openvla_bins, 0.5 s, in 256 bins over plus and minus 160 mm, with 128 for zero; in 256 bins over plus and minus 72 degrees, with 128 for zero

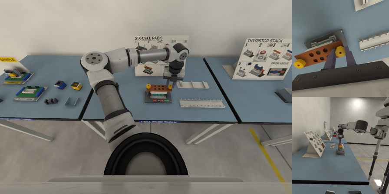R 157 -73 646, 0 61 80, 99 10 -8, 27. Base. Head 0 53. Camera 1409, 0 -60 -80

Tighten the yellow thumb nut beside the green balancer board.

127 128 128 128 188 206 0 128 128 128 128 128
